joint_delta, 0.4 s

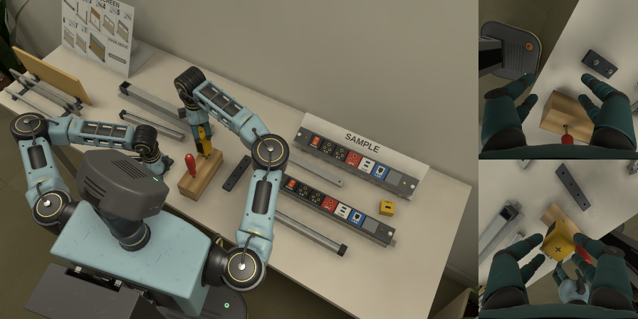R joints 101 3 -88 68 -82 96 32, 492 44 949, 1 0 -100, -83 -56 0, 43, tips 18 -29 131, 19 30 131, -19 30 131, -19 -30 131. L joints 94 53 -104 128 -95 80 91, 361 159 810, 0 0 -100, 96 27 0, 66, tips 19 41 131, 19 -41 131, -19 -41 131, -19 41 131. Torso joints 591. Base. Camera -153 -324 1902, 51 19 -84, 30 -95 -3

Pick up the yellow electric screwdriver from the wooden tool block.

R446514463533464442513499t500500500i500500500m500500500r500500500 L500500500500500500500499i500500500m500500500 B500500500
